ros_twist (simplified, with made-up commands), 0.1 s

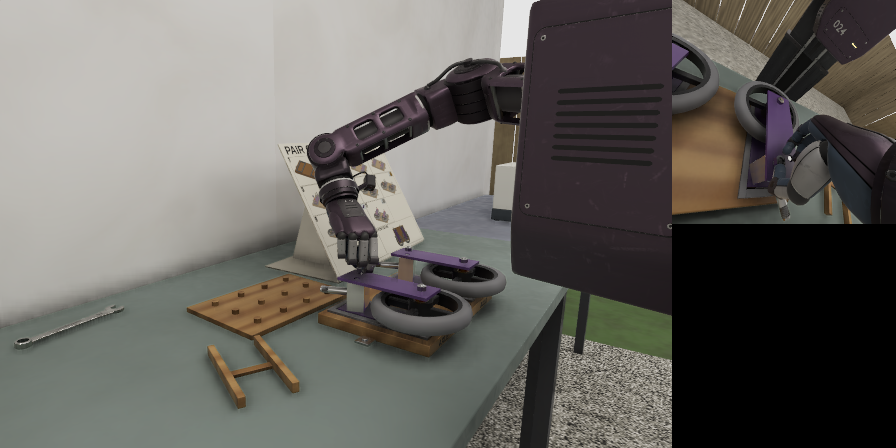R 433 -50 78, 0 0 -100, -97 26 0, 7, tips 14 25 90, 15 54 91, 6 36 62, -9 34 55, -18 32 50. Base. Camera -88 435 307, 75 -63 -21, -64 -77 1

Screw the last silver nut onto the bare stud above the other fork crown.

twist: {linear: {x: -0.002, y: -0.001, z: -0.005}, angular: {x: 0.00, y: 0.00, z: 0.00}}
gripper: {position: 0.003}
thumb: {thumb_x: 0.000, thumb_y: -0.022, thumb_z: 0.001}
index: {index_x: 0.012, index_y: -0.020, index_z: 0.001}
middle: {middle_x: 0.000, middle_y: 0.000, middle_z: 0.000}
ring: {ring_x: 0.000, ring_y: 0.000, ring_z: 0.000}
little: {little_x: 0.000, little_y: 0.000, little_z: 0.000}
cmd_vel: {linear: {x: 0.000, y: 0.000}, angular: {z: 0.00}}
